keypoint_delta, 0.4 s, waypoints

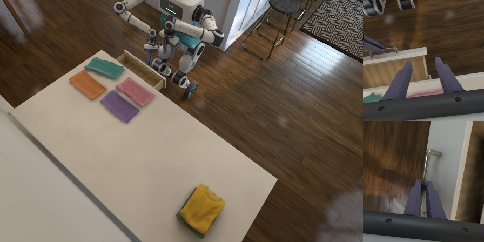R -158 1413 1274, -16 79 -59, -51 -58 -64, 12. L 8 1127 1125, 0 100 0, 77 0 -64, 53. Base. Camera 2128, 8 88 47, 100 -9 0

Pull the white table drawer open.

R509501507496493492508507507 L500500500
